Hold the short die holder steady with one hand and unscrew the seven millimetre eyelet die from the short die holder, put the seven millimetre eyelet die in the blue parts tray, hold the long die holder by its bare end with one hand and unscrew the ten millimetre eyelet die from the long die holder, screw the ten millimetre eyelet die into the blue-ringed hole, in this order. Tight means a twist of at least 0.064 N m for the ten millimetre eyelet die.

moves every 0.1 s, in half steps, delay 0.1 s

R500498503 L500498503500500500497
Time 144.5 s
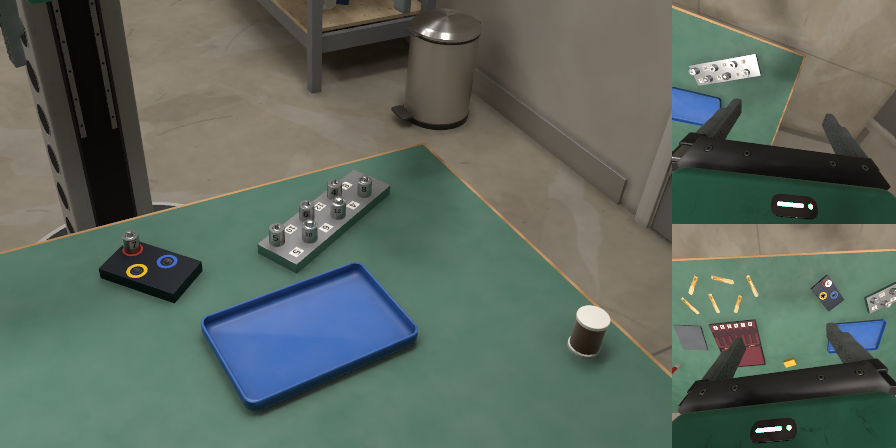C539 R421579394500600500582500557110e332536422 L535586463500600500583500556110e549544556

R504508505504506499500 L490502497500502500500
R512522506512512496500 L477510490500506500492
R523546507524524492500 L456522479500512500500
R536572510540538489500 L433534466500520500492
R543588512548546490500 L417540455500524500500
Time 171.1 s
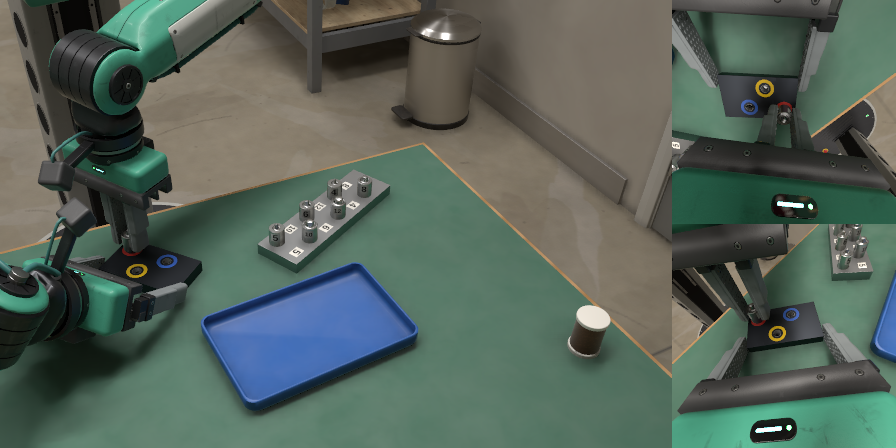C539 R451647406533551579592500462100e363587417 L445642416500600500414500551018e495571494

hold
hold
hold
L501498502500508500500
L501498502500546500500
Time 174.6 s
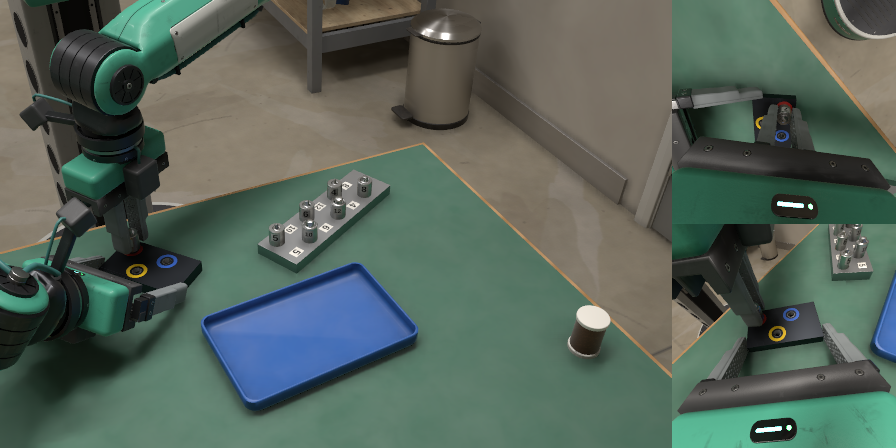C539 R451647406533551579592500462100e363587417 L445642415500600500540500592018e495573494

L500498503502388499500
L500498503500386500500
L500498503499386498500
L500498503499386498500e491492495
L500498503500394500500
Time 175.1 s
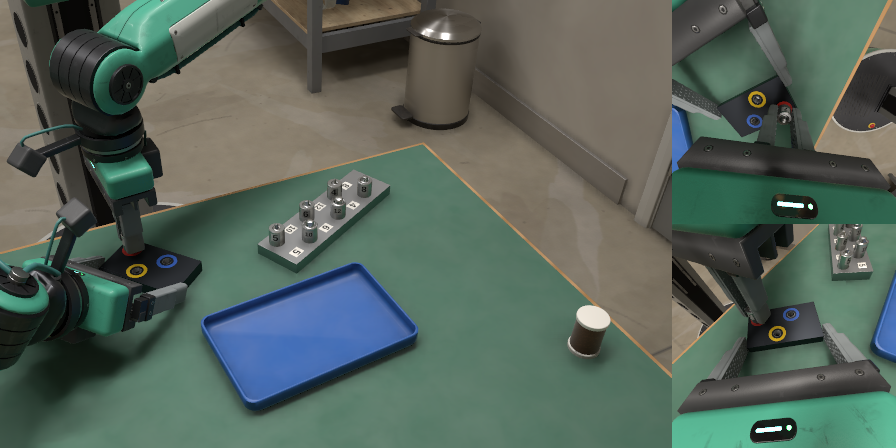C539 R451647406533551579592500462100e363587417 L445642416500600500433500574018e495572494

L500498503500432500500
hold
hold
hold
L500498503500500500510
L500498503500500500509
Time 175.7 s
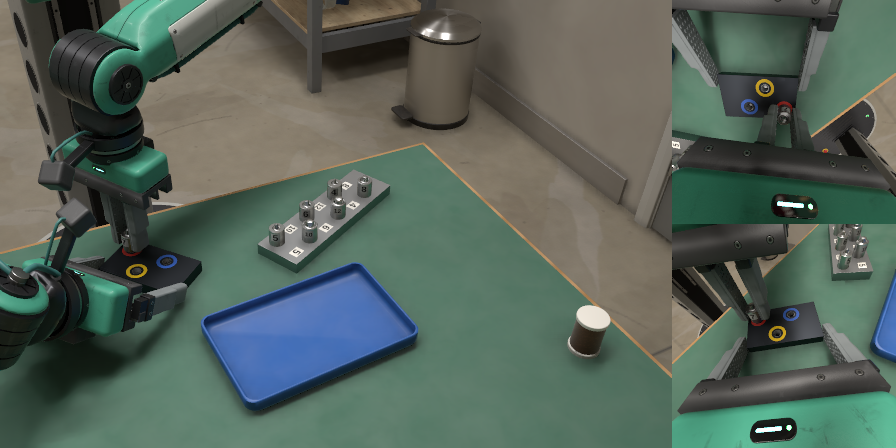C539 R451647406533551579592500462100e363586417 L445642416500600500414500551018e495571494

hold
hold
L501498502500526500500
L501498502500570500500
L500498503500602500500
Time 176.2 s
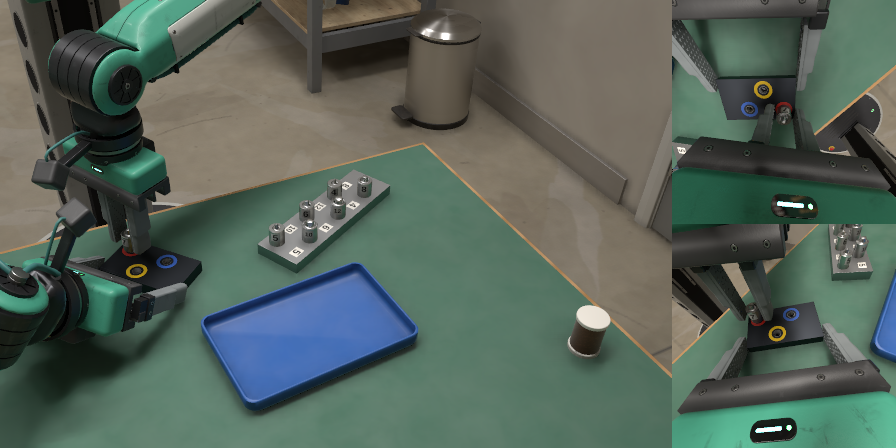C539 R451647406533551579592500462100e363586417 L445642415500600500422500562027e494571494

L501498504500612500500
L501496504500614500500
L501496502500614500500
L500498503501612502500
L500498503501614502500
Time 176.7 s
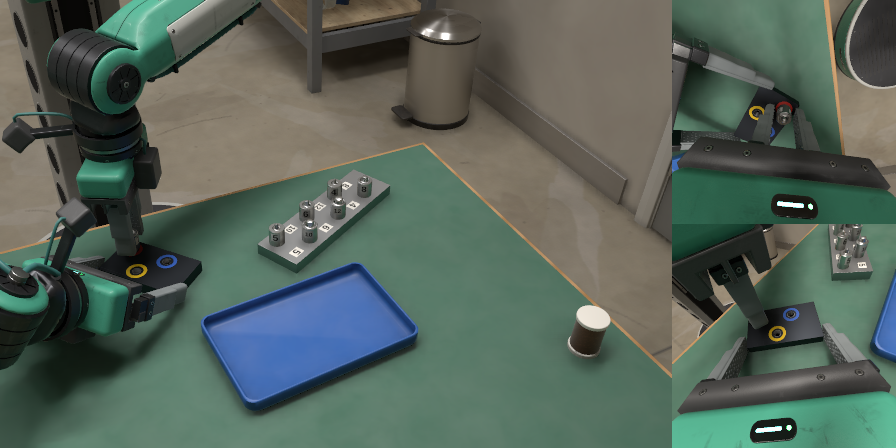C539 R451647406533551579592500461100e363586417 L445642415501600500513500599027e495572494

L500498503500614500500
L502498503500614500500
L501498504501612502500
L500498503501614502500
L500498503500614500500
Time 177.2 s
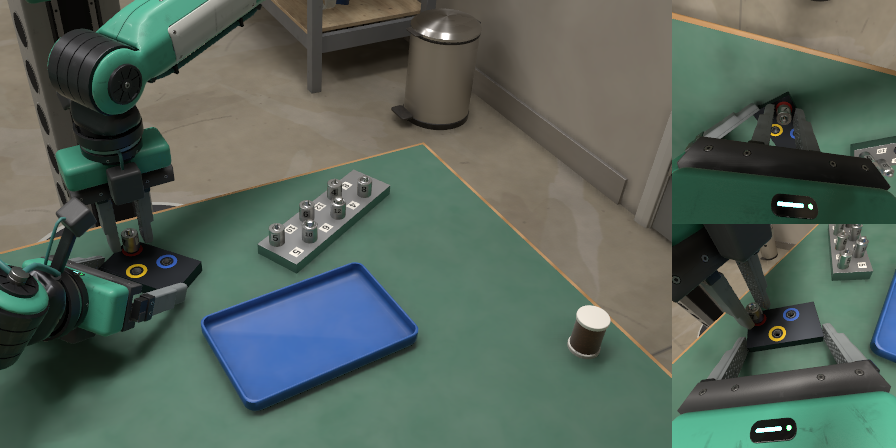C539 R451647406533551579592500461100e363586417 L445642416500600500592500539027e495572494

L500498503500614500500
L502498503500588500500
L502500503500544500500
hold
L500498503
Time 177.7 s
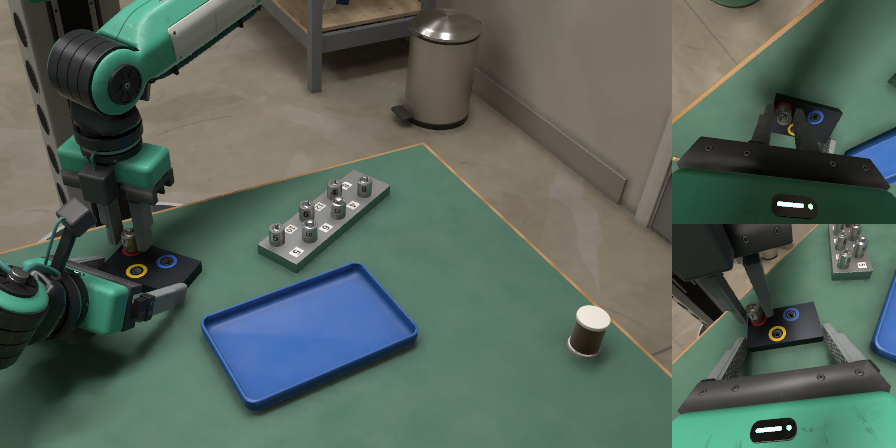C539 R451647406533551579592500461100e363586417 L445642415500600500595500468027e495573494

L500498503498500501473
hold
hold
hold
L500498503500474500500
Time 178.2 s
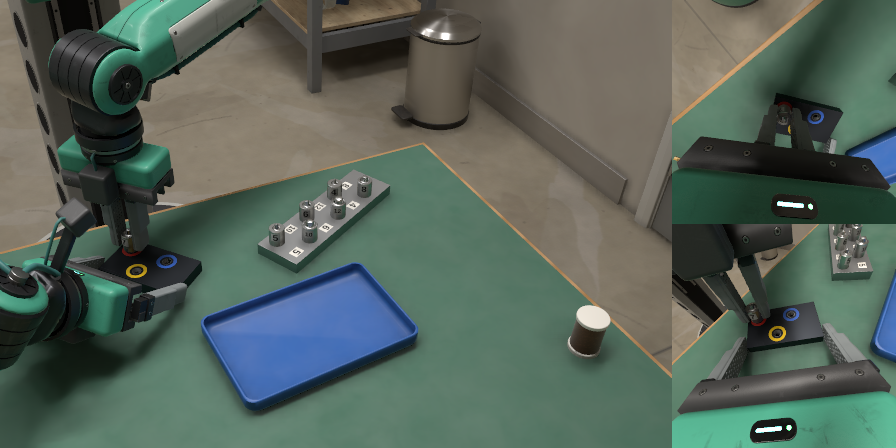C539 R451647406533551579592500461100e363586417 L445642415500600500595500468018e495573494

L500498503500430500500
L500498503500398500500
L500498503500388500500
L500498503500386500500
L500498503500386500500
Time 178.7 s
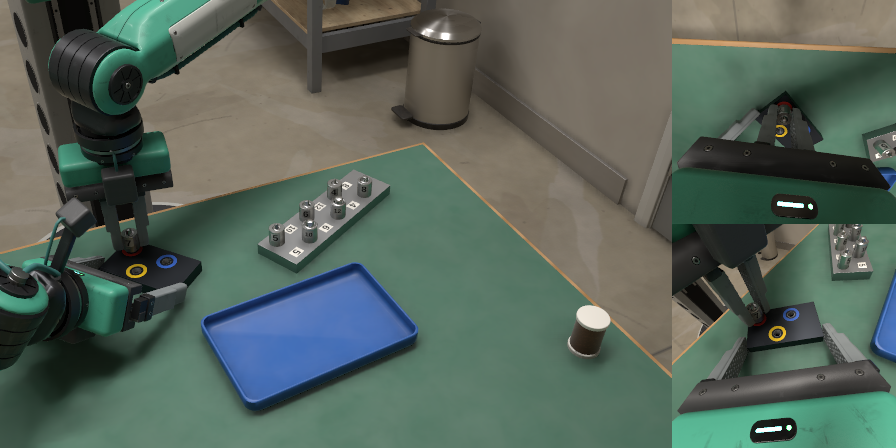C539 R451647406533551579592500462100e363586417 L445642415500600500586500551018e495573494

L500498503500386500500
L500498503500388500500
L500498503500388500500
L500498503500386500500
L500498503500386500500
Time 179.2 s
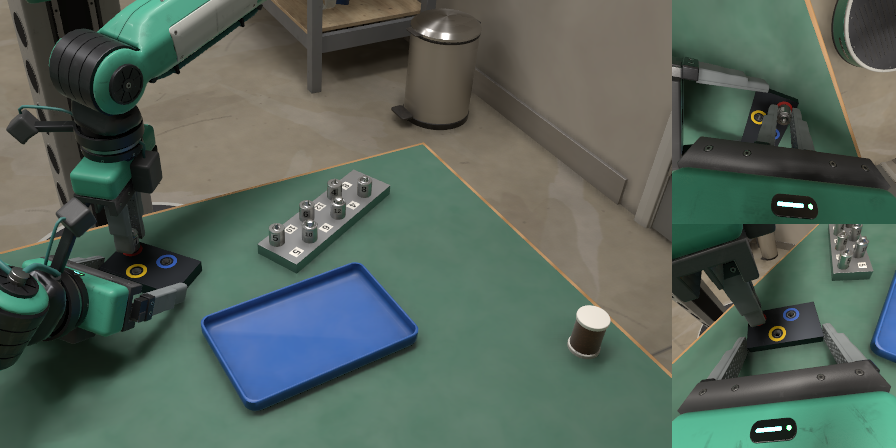C539 R451647406533551579592500462100e363586417 L445642415500600500510500599018e495572494

L500498503500386500500
L500498503502386499500
L500498503502386499500
L500498503500412500500
L500498503500456500500
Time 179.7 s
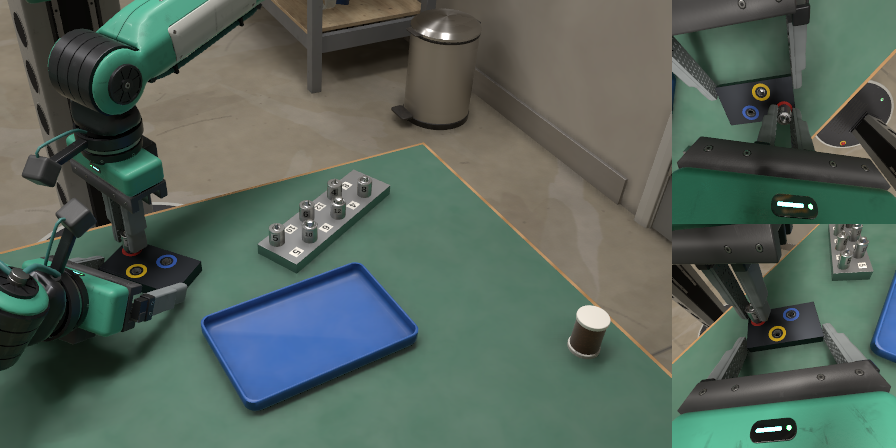C539 R451647406533551579592500462100e363586417 L445642415500600500420500560018e495572494

hold
hold
L500498503500500500510
L500498503500500500509
L502498503500508500500
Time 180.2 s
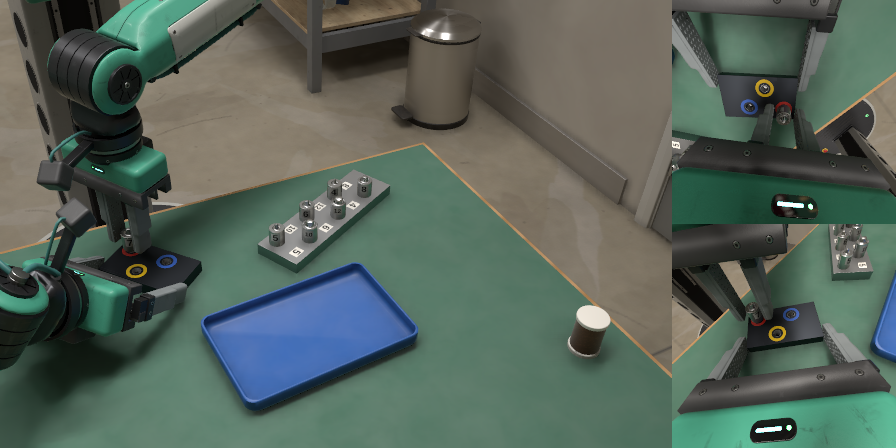C539 R451647406533551579592500462100e363586417 L445642415500600500414500551027e494572494

L502498503500546500500
L501498504500588500500
L500498503500610500500
L500498503500614500500
L501498502500614500500
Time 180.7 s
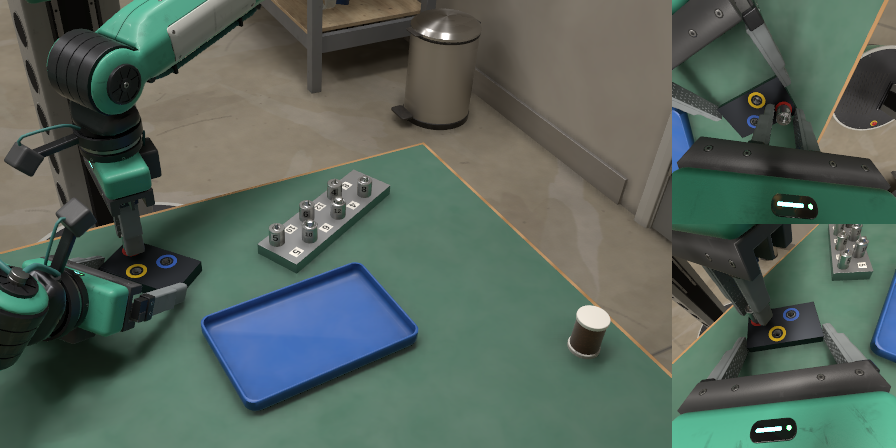C539 R451647406533551579592500462100e363586417 L445642415500600500471500596027e494572494

L502498503501614502500
L502498503501614502500
L500498503498614501500
L500498503498614501500
L501498504500614500500
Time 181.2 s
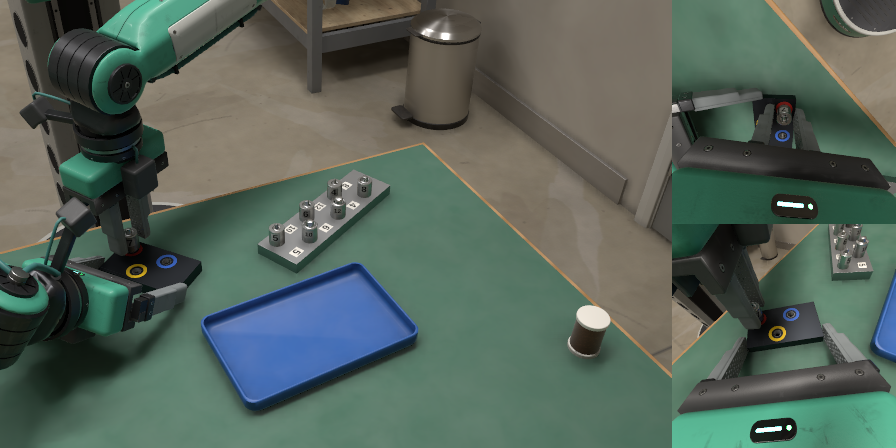C539 R451647406533551579592500462100e363586417 L445642415500600500569500572027e495573494

L502498503500612500500
L500498503500612500500
L500498503500614500500
L500498503500606500500
L501498502500568500500
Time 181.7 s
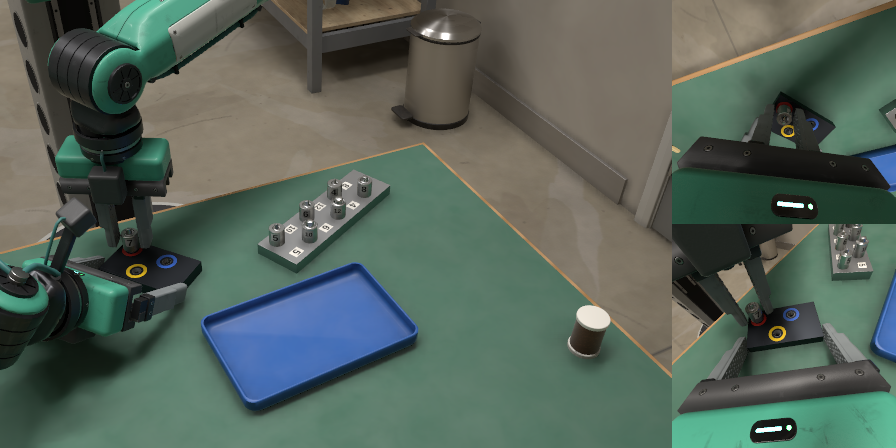C539 R451647406533551579592500462100e363586417 L445642416500600500598500479027e495573494

hold
hold
L500498503500500500473
hold
hold
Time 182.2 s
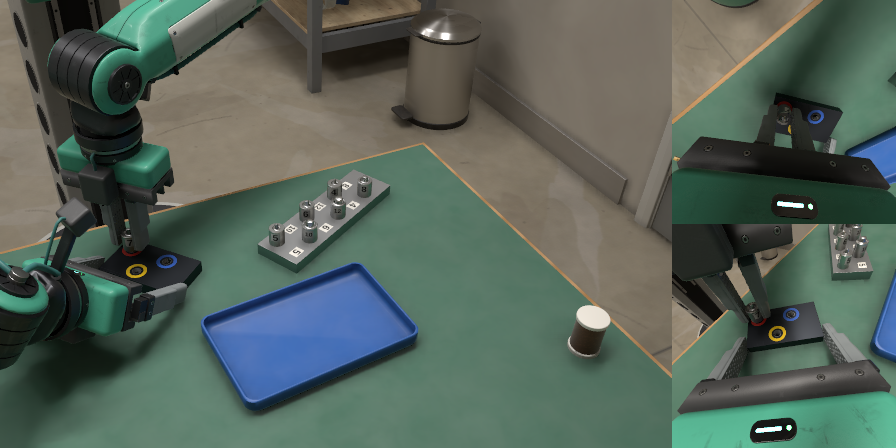C539 R451647406533551579592500461100e363586417 L445642415500600500595500468018e495573494

hold
L501498504500492500500
L501498504500452500500
L501496504500410500500
L501496504500392500500
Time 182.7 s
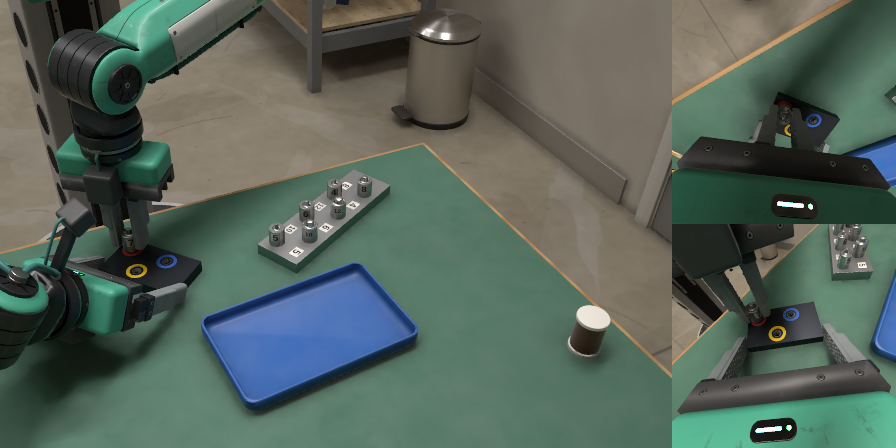C539 R451647406533551579592500461100e363586417 L445642415500600500600500491018e495573494

L500496503500388500500
L500496503500386500500
L500496503500386500500
L500496503499386498500e492494496
L500496503499386498500
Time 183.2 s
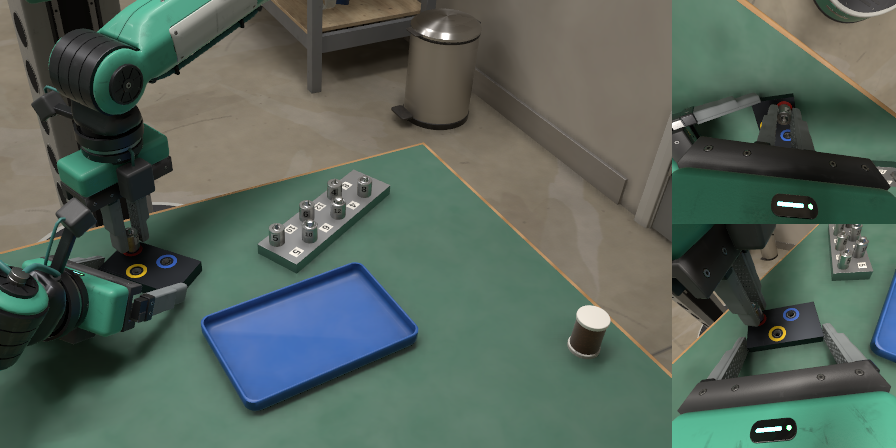C539 R451647406533551579592500462100e363586418 L445642415500600500550500587018e495572494

L500498503500386500500
L500498503500386500500
L500496503500386500500
L500496503500386500500
L500496503500386500500
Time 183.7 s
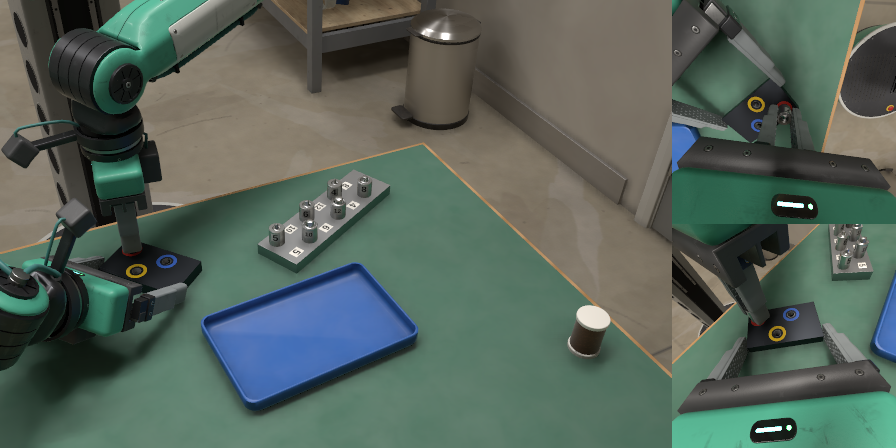C539 R451647406533551579592500462100e364586418 L445642415500600500450500586018e495572494

L500498503500394500500
L500498503500432500500
hold
hold
hold
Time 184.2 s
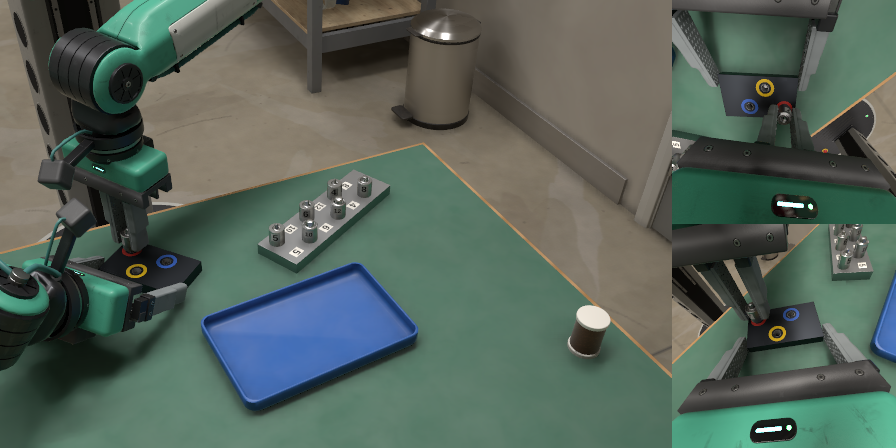C539 R451647406533551579592500462100e364586418 L445642415500600500414500551018e495572494

L500498503500500500510
hold
hold
hold
L502498503500526500500
L502498503500570500500
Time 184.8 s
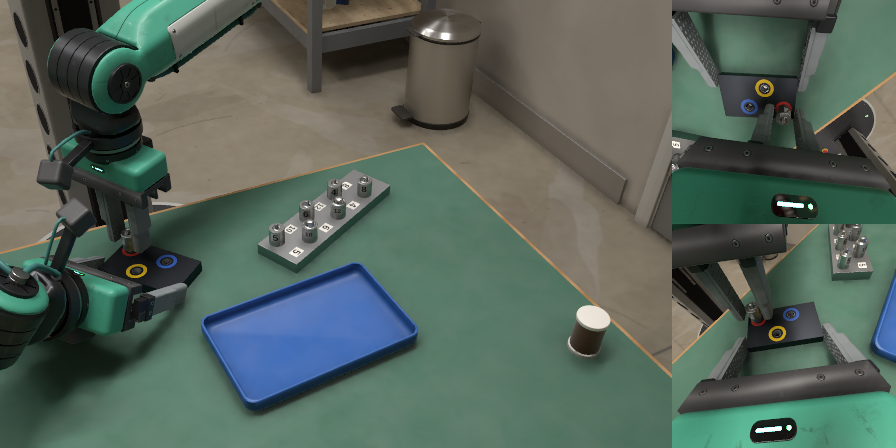C539 R451647406533551579592500462100e364586418 L445642415500600500414500551028e495572494

L500498503500602500500
L500498503500612500500
L500496503500614500500
L502496503500614500500
L502498503500612500500
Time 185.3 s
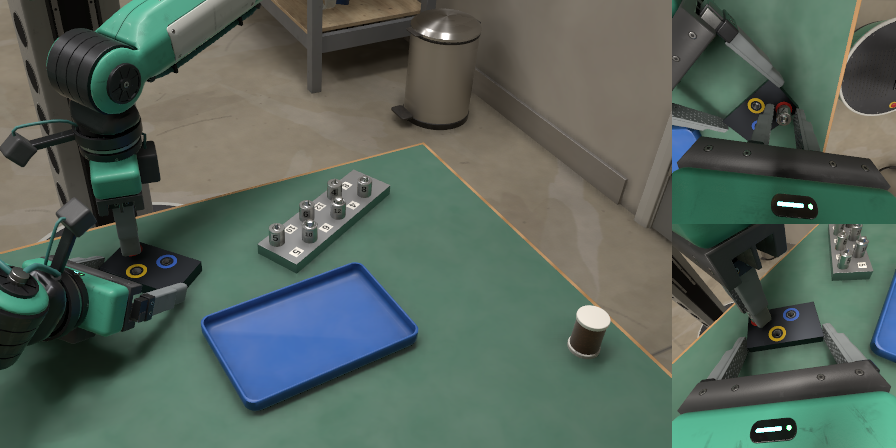C539 R451647406533551579592500462100e364586418 L445642415500600500492500600028e495572494

L501498504501614502500
L500498503501614502500
L500498503500612500500
L500498503500612500500
L500498503500614500500
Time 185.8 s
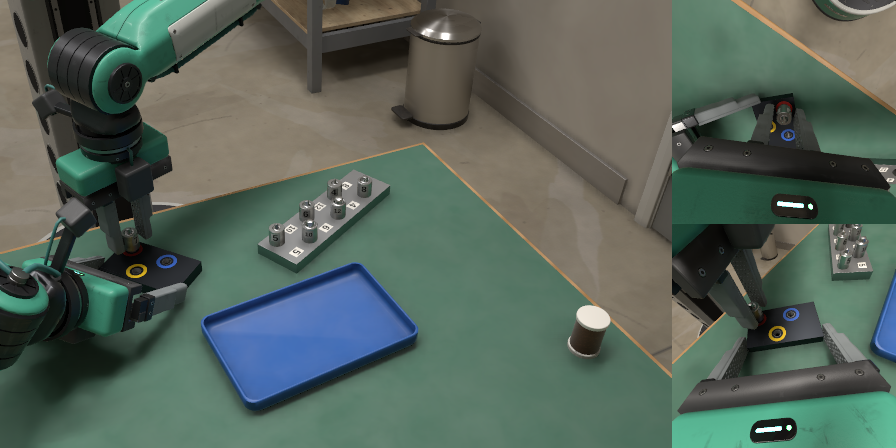C539 R451647406533551579592500462100e364586418 L445642415500600500576500566028e495572494

L501498502500616500500
L502498503500614500500
L501498504501588502500
L500498503500544500500
hold
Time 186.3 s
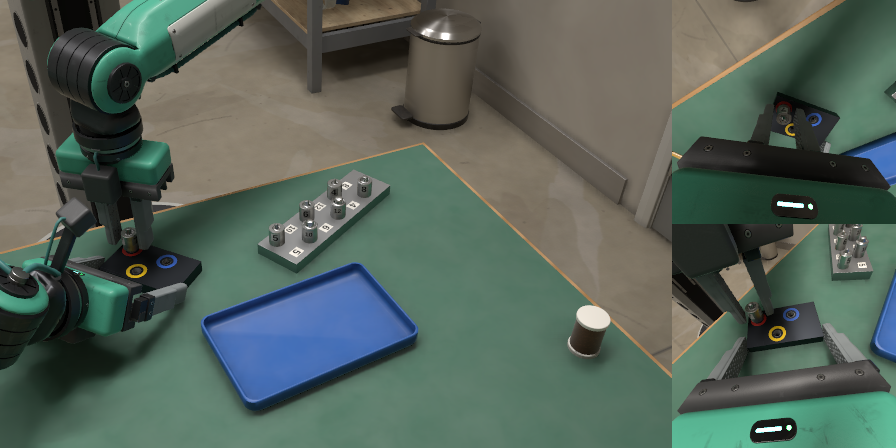C539 R451647406533551579592500462100e364586418 L445642416500600500596500473028e495572494

hold
L501498504500500500472
hold
hold
hold
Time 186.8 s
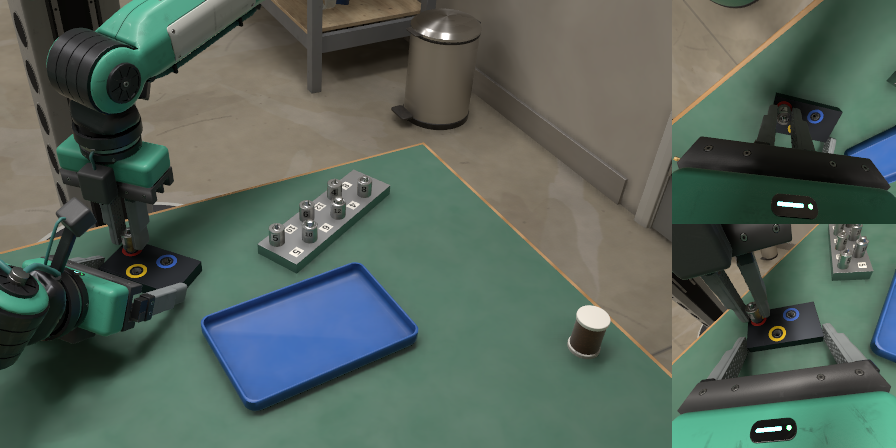C539 R451647406533551579592500462100e363586418 L445642415501600500595499468018e495572494

L500498503500474500500
L500498503500430500500
L500498503498398501500
L500498503498388501500
L500498503500386500500
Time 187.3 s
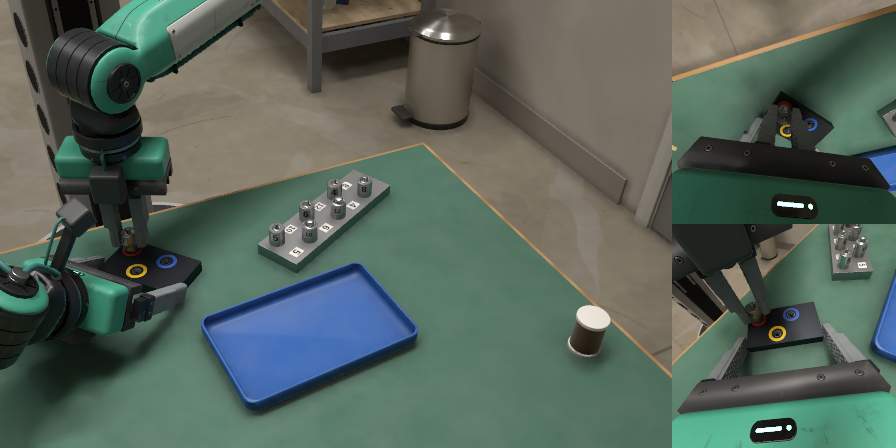C539 R451647406533551579592500462100e363586418 L445642415500600500599500511018e495572494

L500498503500386500500
L500498503500386500500
L500498503499386498500
L500498503499386498500
L500498503500388500500
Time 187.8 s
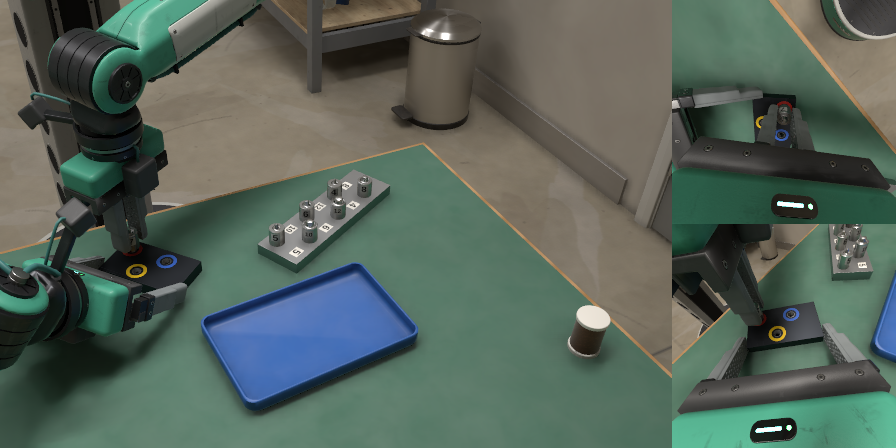C539 R451647406533551579592500462100e364586418 L445642415500600500530500595018e495572494

L500498503500386500500
L500498503499386498500
L500498503499386498500
L500498503500388500500
L500498503500412500500
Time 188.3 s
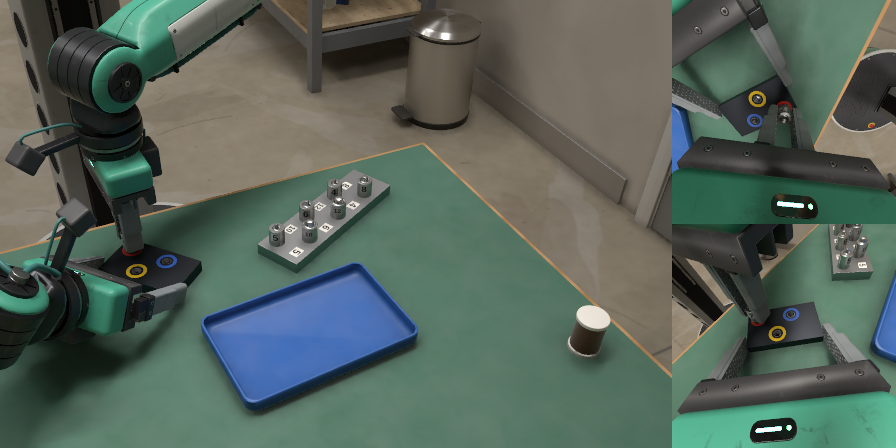C539 R451647406533551579592500462100e364586418 L445642415500600500433500574018e495572494

L500498503500456500500
L500498503500488500500
hold
L500498503500500500500
hold
L500498503500500500510
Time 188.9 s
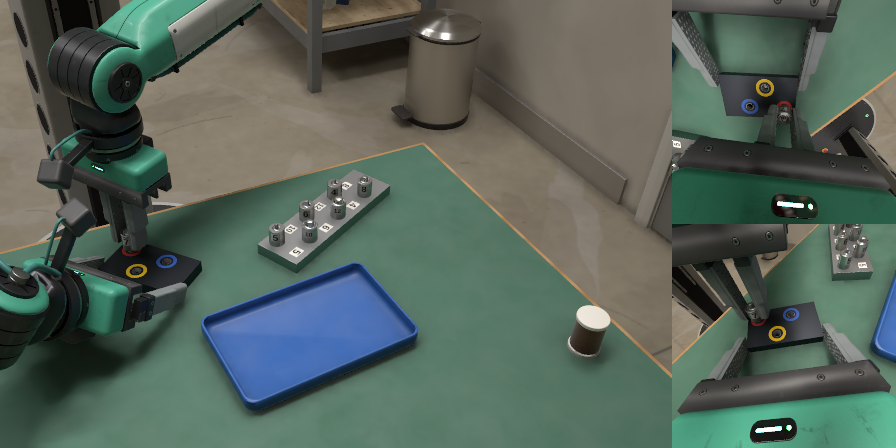C539 R451647406533551579592500462100e364586418 L445642415500600500414500551018e495572494

L500498503500500500509
hold
L502498503
L502498503500526500500
L502498503500570500500
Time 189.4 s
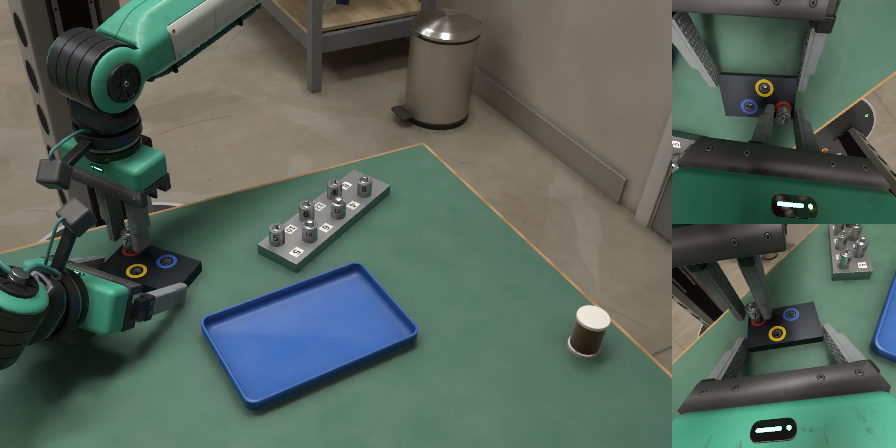C539 R451647406533551579592500462100e364586418 L445642415500600500414500551027e495572494

L500498503500602500500
L500498503500612500500
L500498503500612500500
L502498503500614500500
L502498503501614502500
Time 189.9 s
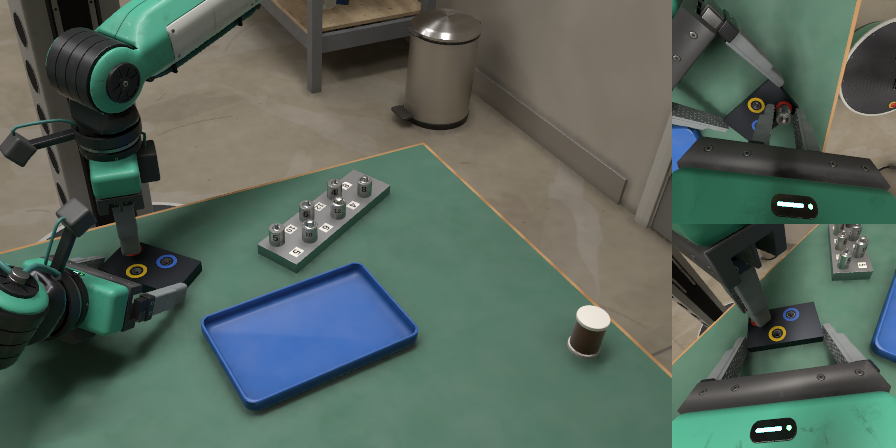C539 R451647406533551579592500462100e364586418 L445642415501600500481500598027e494572494

L500498503501614502500
L500498503498614501500
L500496503498614501500
L502496503500614500500
L500498503500614500500
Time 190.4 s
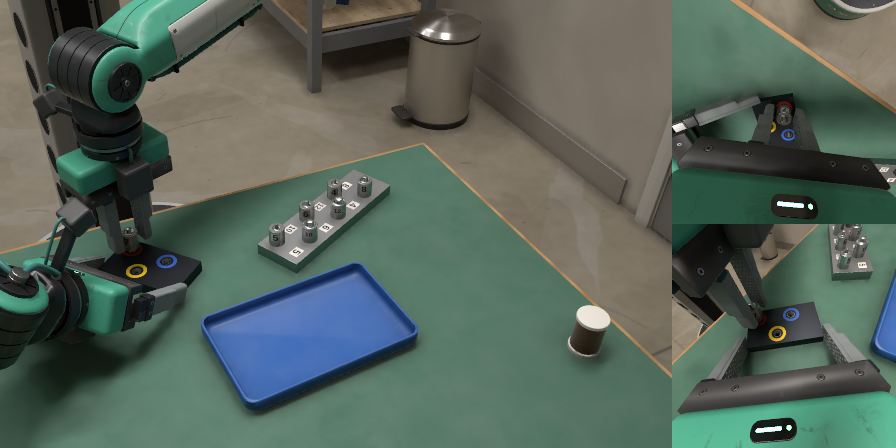C539 R451647406533551579592500462100e364586418 L445642416500600500576500565027e495572494

L500498503500614500500
L500498503500612500500
L501498502500588500500
L501498502500544500500
L501498504500512500500
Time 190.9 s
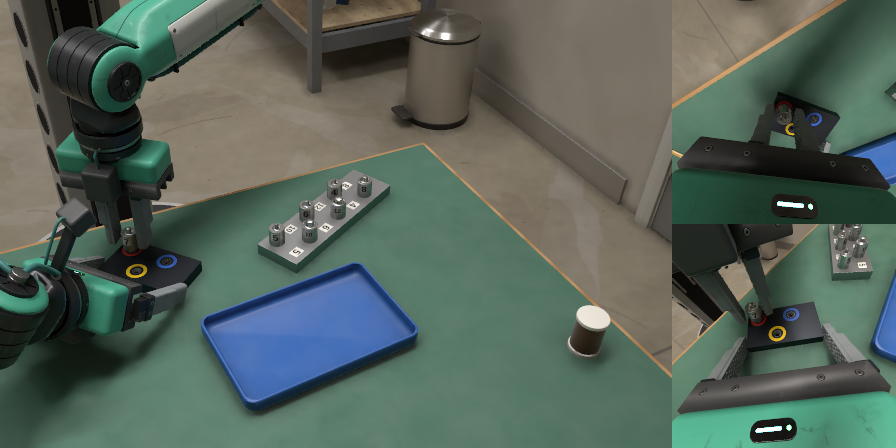C539 R451647406533551579592500462100e363586418 L445642415500600500595500470027e495573494

hold
L501498502500500500473
L501498502
hold
hold
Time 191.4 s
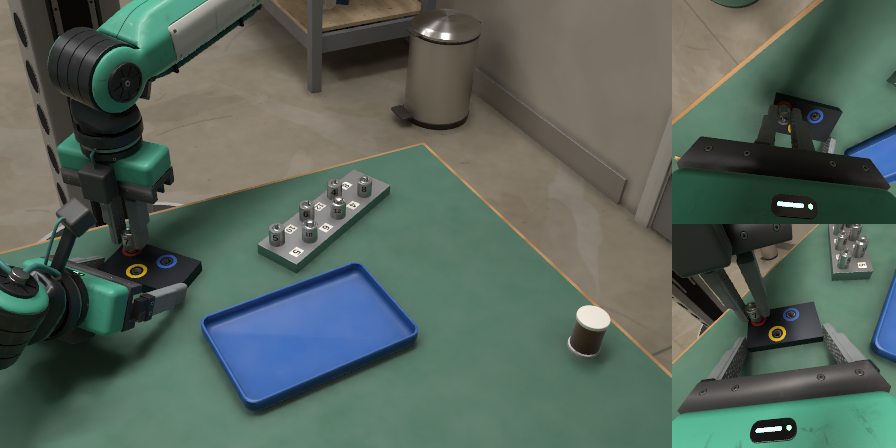C539 R451647406533551579592500462100e364586418 L445642415500600500595500468018e495573494

L500498503500474500500
L500498503500430500500
L500498503500398500500
L500498503500388500500
L500498503500386500500
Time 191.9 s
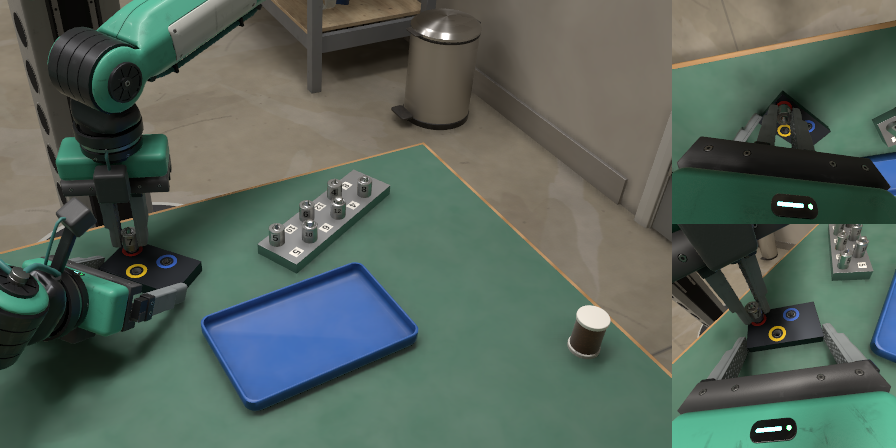C539 R451647406533551579592500462100e364586418 L445642415500600500598500521018e495573494

L500498503500386500500
L500498503500386500500
L500498503500386500500
L500498503500388500500
L500498503500388500500
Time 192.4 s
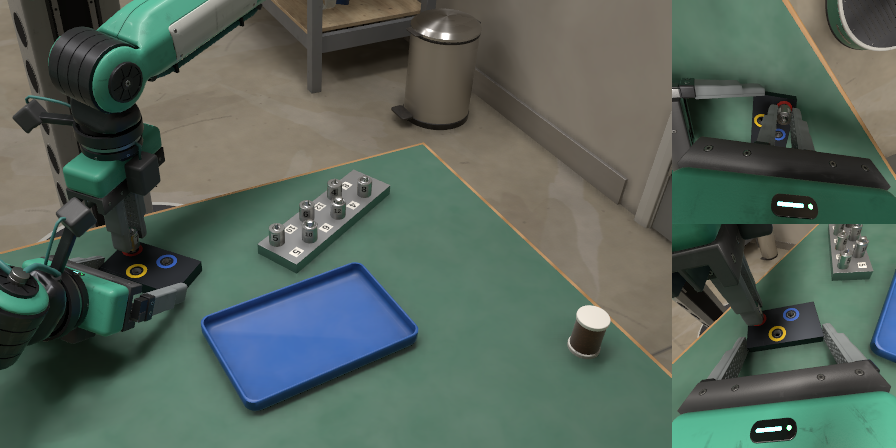C539 R451647406533551579592500462100e364586418 L445642415500600500530500595018e495572494

L500498503500386500500
L500498503500386500500
L500498503500386500500
L500498503502386499500
L501498504502412499500
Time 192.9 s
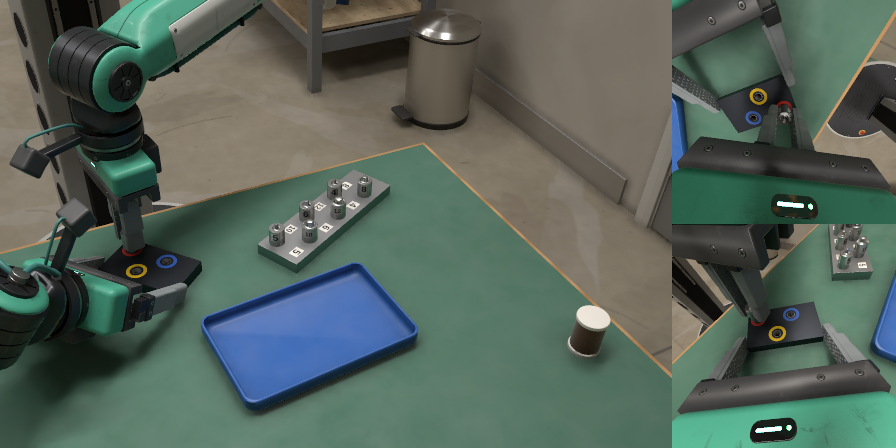C539 R451647406533551579592500462100e364586418 L445641415500600500425500567018e495572494

L501498504500456500500
hold
hold
hold
L500498503500500500510
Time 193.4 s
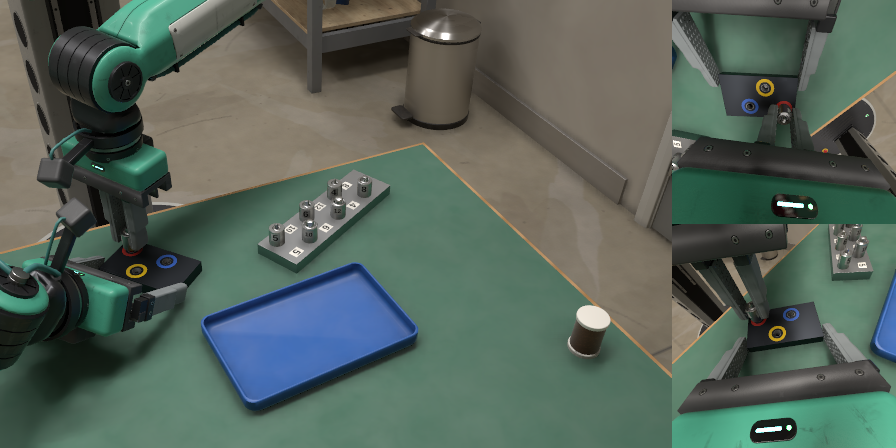C539 R451647406533551579592500462100e363586418 L445641415500600500414500551018e495572494

L500498503500500500509
hold
hold
L502498503500524500500
L502498503500570500500
L500498503500602500500
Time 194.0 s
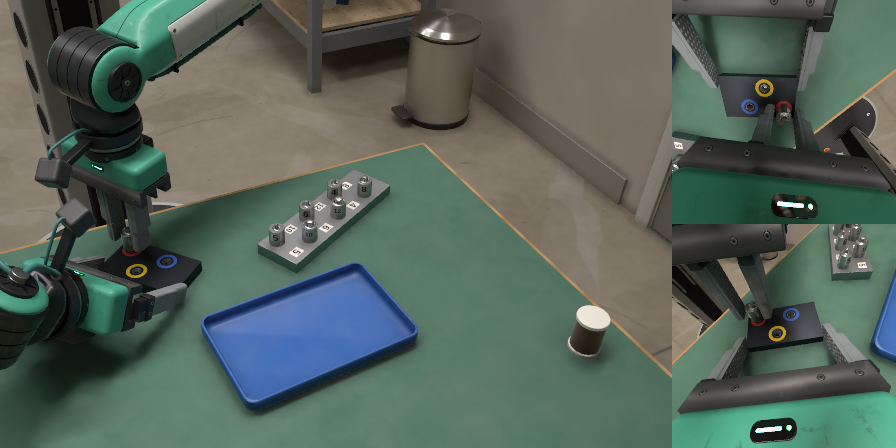C539 R451647406533551579592500462100e363586418 L445641415500600500422500562027e495572494

L500498503500612500500
L500498503500614500500
L501498502500614500500
L500498503500614500500
L501498504501614502500
